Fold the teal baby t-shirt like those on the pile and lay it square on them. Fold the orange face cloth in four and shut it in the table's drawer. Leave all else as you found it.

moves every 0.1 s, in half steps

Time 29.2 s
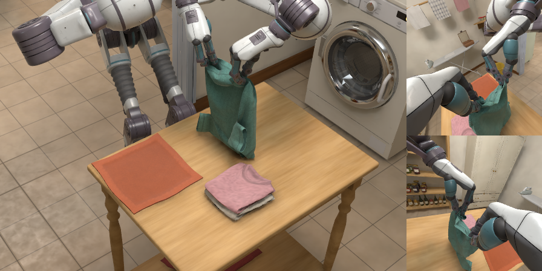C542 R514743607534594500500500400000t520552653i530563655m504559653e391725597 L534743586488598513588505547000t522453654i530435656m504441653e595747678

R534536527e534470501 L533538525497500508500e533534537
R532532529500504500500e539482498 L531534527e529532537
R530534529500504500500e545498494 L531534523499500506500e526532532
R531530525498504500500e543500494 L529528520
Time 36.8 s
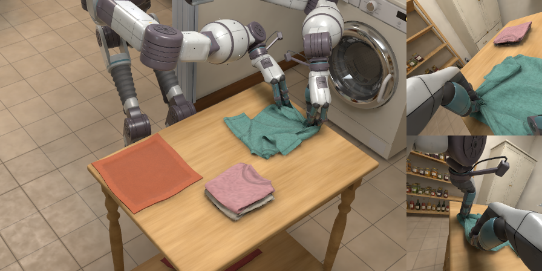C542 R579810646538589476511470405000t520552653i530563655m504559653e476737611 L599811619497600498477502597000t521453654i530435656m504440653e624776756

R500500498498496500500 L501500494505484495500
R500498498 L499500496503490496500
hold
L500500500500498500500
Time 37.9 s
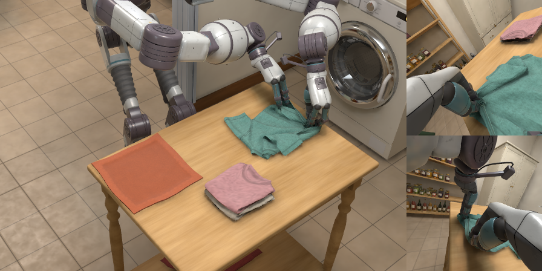C542 R579810646538589476513469406000t520552653i530563655m504559653e476737610 L600811618500600500469500595000t521453654i530435656m504440653e624777753

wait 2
Lt504463483i498525488m502507495
L502500498t502486493i499505497m501492499
L503500496t500513499i500482500m500482501
Lt500523499i499476500m500478501
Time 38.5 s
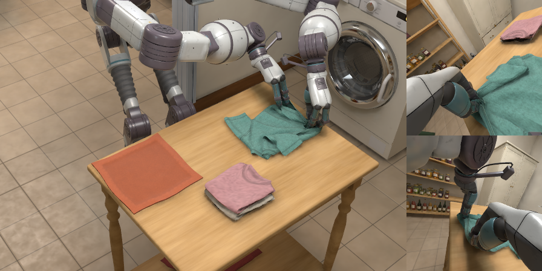C542 R579810646538589476513469406000t520552653i530563655m504559653e476737610 L600811618500600500469500595000t521453653i530432655m505432653e624777753

L502500498t501526500i499476499m501481500
L502500498t500517500i500486499m501485501
L503500496t500505500i500495499
Lt500499500i500499500
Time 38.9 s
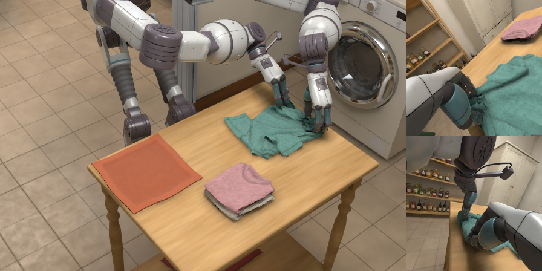C542 R579810646538589476513469406000t520552653i530562655m504559653e476737610 L600811617500600500469500595047t521477653i530409654m505410654e624777753

Li500501500
L500500498
hold
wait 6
L500494498
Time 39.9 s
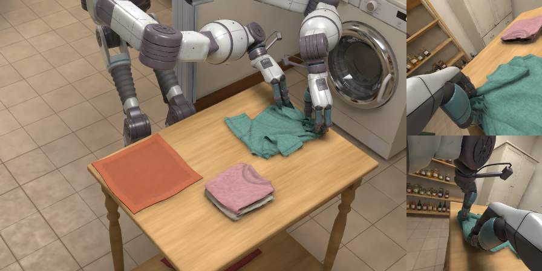C542 R579810646538589476513469406000t520552653i530562655m504559653e476737610 L601811617500600500469500595045t522475653i530409654m505409655e624777752

L503488496
L503482494
L505476493
L508470489500502500500
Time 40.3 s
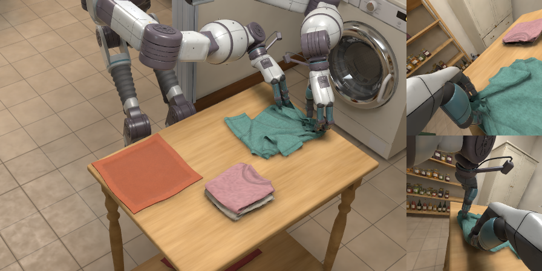C542 R579810646538589476513469406000t520552653i530562655m504559653e476737610 L601807616500600500469500595045t522475653i530409654m505409655e624776751

L508466485500506500500
L510464483500512500500
L512464484500518498500
L511466481500522500500
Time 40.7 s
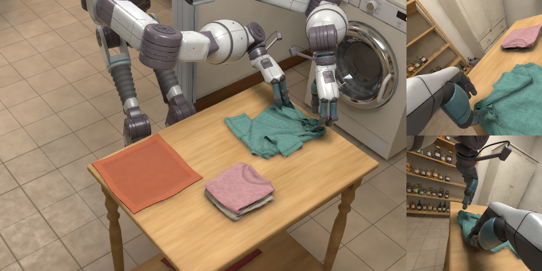C542 R579810646538589476513469406000t520552653i530562655m504559653e476737610 L604799612500600500479500598045t522475653i530409654m505409655e624774747

L509468479500522500500
L511472479500520500500e501484480
L509476483500516500500
L508484489500512500500
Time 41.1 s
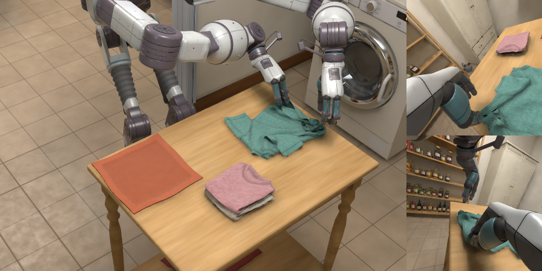C542 R579810646538589476513469406000t520552653i530562655m504559653e476737610 L605794608500600500492500600045t522475653i530409654m506409655e624772743

L505490493500508500500
L503494496
L500498498
hold
hold
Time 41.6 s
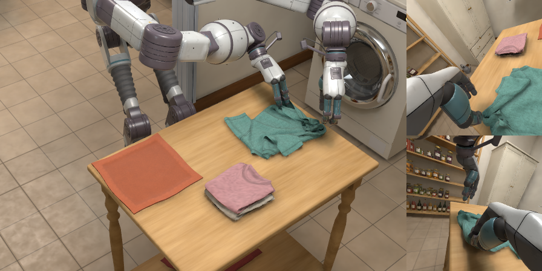C542 R579810646538589476513469406000t520552653i530562655m504559653e476737610 L606793607500600500495500600045t522475653i530409654m505409655e624771742

L500500500500496500500i500501500m500502499
L500500500500490500500t500496500i500505500m500506499
L502500500500484500500t500492500i500508500m500505500
L502502500500478500500t500490500i500505500m500504500
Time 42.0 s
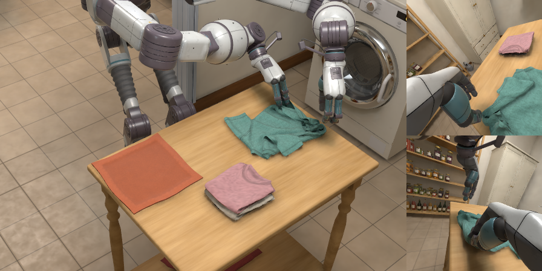C542 R579810646538589476513469406000t520552653i530562655m504559653e476737610 L606793607500600500486500599035t522470653i530415655m506414654e624771742

L502502500500472500500t500497500i500505500m500504500
L502502502500466500500t500498500i500504500m500505500
L504502503500464500500t500498500
L504502503500464498500
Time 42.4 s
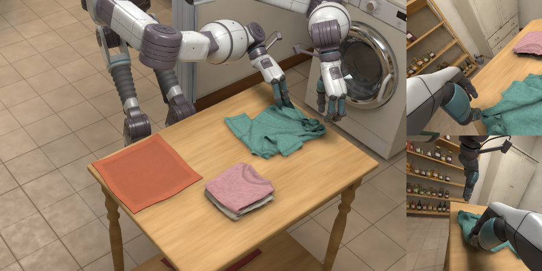C542 R579810646538589476513469406000t520552653i530562655m504559653e476737610 L607793608500600500462500593026t522466653i530420655m506419654e623772741

L504502503500466498500t500499500i500502500
L504502503500466498500t500491498i500507498m500503499
L504504503500464500500t499499500i500499500m500501500e498496484
L504504503500464500500t500496499i500502499m500502499
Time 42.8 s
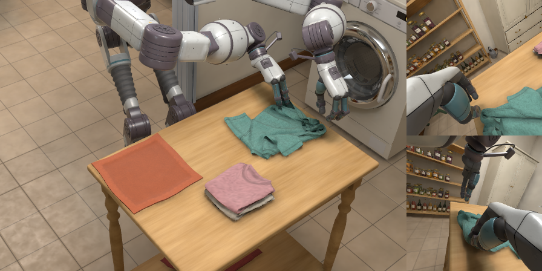C542 R579810646538589476513469406000t520552653i530562655m504559653e476737610 L608794608500600500439500580020t522461652i530423654m506421654e623772738

L504504503500464500500t500503501i500496501m500499500
L504506503502466498500m500499501
L506508503502466498500t500503501
L506506503500464498500
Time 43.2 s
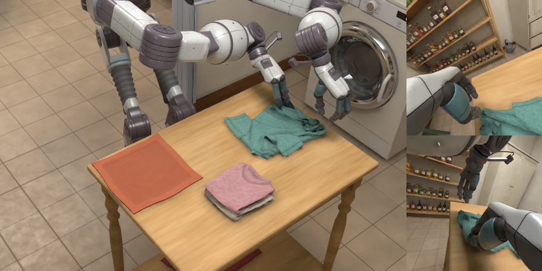C542 R579810646538589476513469406000t520552653i530562655m504559653e476737610 L609795609500600500421500562023t522464653i530420654m506420655e622773733

L504508503500464500500
L503508505502464500500
L503508505502466500500e492500473
L504508503502466498500
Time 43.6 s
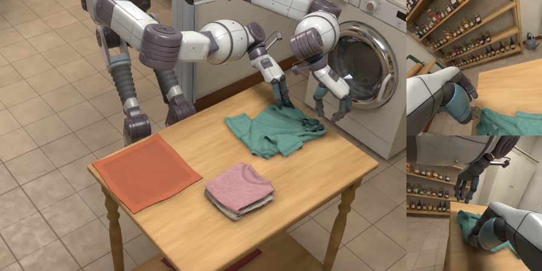C542 R579810645538589476513469406000t520552653i530562655m504559653e476737610 L610797610499600500408500539024t522464653i530420654m506420655e620774728

L506512503500464498500
L503520505500464500500
L505524507502466500500e493498479
L503526507502466500500e497482479
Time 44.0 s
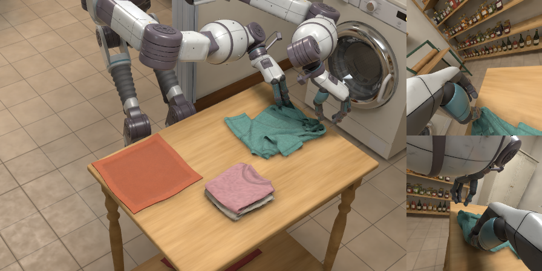C542 R580810646538589476513469406000t520552653i530562655m504559653e476736611 L611801611499600500401499514024t522464653i530420654m506420655e618776723

R500500500 L505522505502468498500e500478484
L503522505502474498500e498488486
L504516503500482500500e499488490
L502510502500488500500e501484494
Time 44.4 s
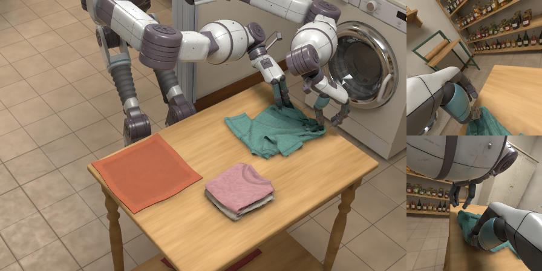C542 R580810645538589476513469406000t520552653i530562655m504559653e476737610 L612805612500600500400500496024t522464653i530420654m506420655e618772720

L502504502500494500500e502486498
L500502500
hold
hold
L500502500
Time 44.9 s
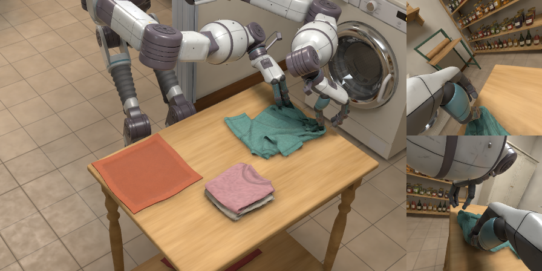C542 R580810646538589476513469406000t520552653i530562655m504559653e476737610 L612805612500600500400500495024t522464653i530420654m506420655e618771719

L500504500e502488500
L500508500e504482501
L500510500e504484503
L500516500e504488503
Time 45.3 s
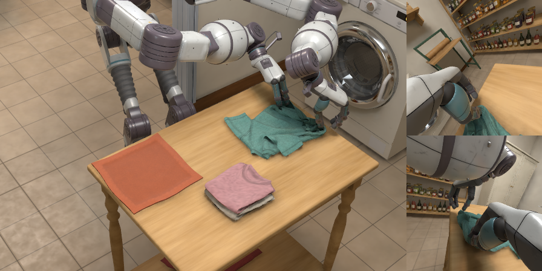C542 R579810646538589476513469406000t520552653i530562655m504559653e476737610 L612807612500600500400500495024t522464653i530420654m506420655e619768720

L500514500e504488503
L500516502e502490500
L500516500e502492502
L500516500e500494500
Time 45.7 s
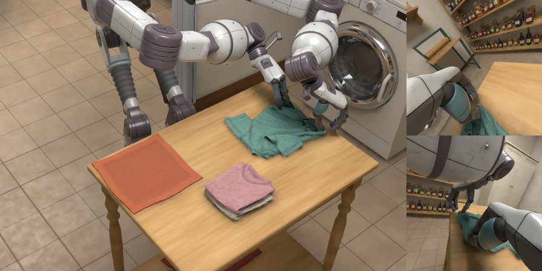C542 R579810646538589476513469406000t520552653i530562655m504559653e476737610 L612811612500600500400500495024t522464653i530420654m506420655e619766720

L500514500
L500510500
L500506500
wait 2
Lt500499500m500502499
L500502500t500496500i500504500m500505499
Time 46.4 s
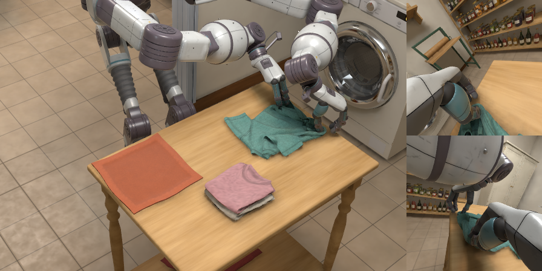C542 R579810646538589476513469406000t520552653i530562655m504559653e476736611 L612812612500600500400500495024t522464653i530420654m506420655e619766721

Lt500495500m500506500
Li500505500
Lt500496500i500505500m500505500
Lt500496500i500505500m500505500
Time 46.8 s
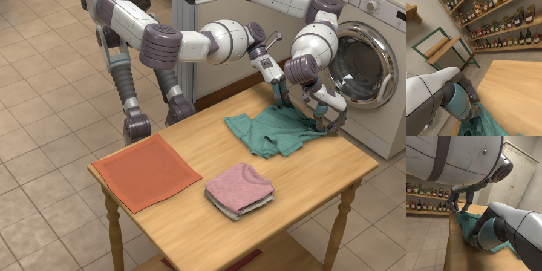C542 R580810646538589476513469406000t520552653i530562655m504559653e476736611 L612813612500600500400500495013t522459653i530425655m506426655e619766721

Li500505500m500505500
Lt500496500i500505500m500505500
Lt500496500i500505500m500505500
Lt500496500i500505500m500506500
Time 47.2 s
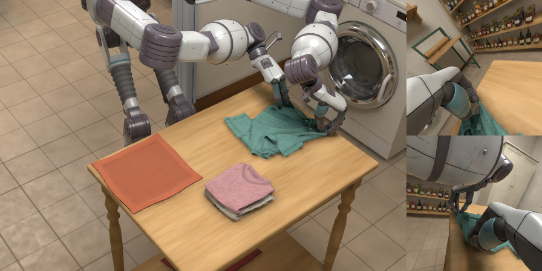C542 R580810646538589476513469406000t520552653i530562655m504559653e476736611 L612813612500600500400500495002t522455653i530431655m506433655e619766721

Lt499496500i500506500m500506500
Lt499495500i500506500m500506500
Lt500494500i500506499
Lt500493498i500506498m501504498
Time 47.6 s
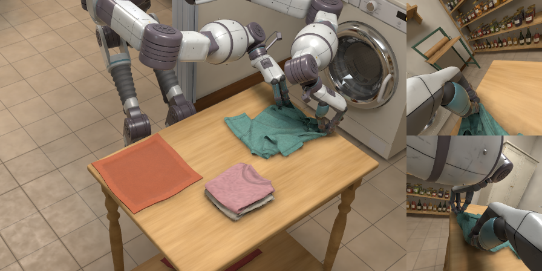C542 R580810646538589476513469406000t520552653i530562655m504559653e476736611 L612813612500600500400500495000t522454655i530436655m505437656e619766721

Lt502477492i499516494m501509495
Lt504463484i498524489m502513492
Lt505458480i498529486m502515492
hold
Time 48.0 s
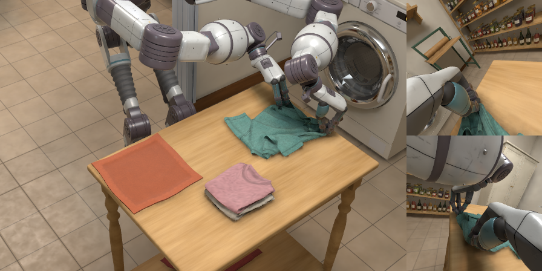C542 R580810646538589476513469406000t520552653i530562655m504559653e476736611 L612813612500600500400500495000t522452654i531438655m504442653e619766721

Lm501512493
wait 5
L500498498500502500500
L501494496500506500500
L501490492502510502500
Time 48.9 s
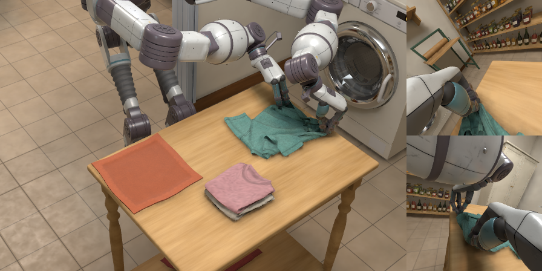C542 R580810646538589476513469406000t520552653i530562655m504559653e476736611 L612812611500600500400500498000t522452654i530438655m504442653e619766721

L501486490501514504500
L502484486499518506500
L504484486499522506500
L504486486501524506500
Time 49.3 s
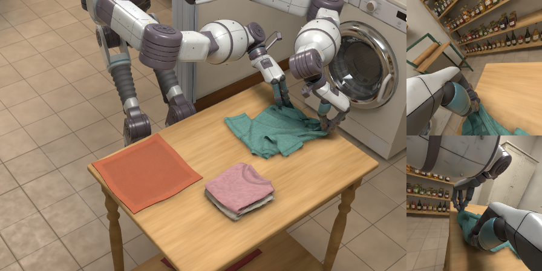C542 R580810646538589476513469406000t520552653i530562655m504559653e476736611 L612809609496600501401496512000t522452654i530438655m504442653e620764722

L504490484501524506500
L502494484499524506500
L502496486499522506500
L500496486501522506500e503490505
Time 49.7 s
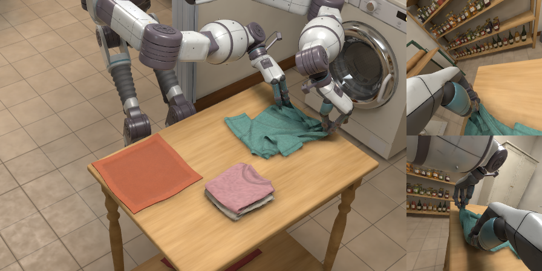C542 R580810646538589476513469406000t520552653i530562655m504559653e476736611 L612807605492600503405492528000t522452654i530438655m504442653e621764723

L500496484503524507500
L500496484501524506500
L500496486501524506500
L500498486501524506500
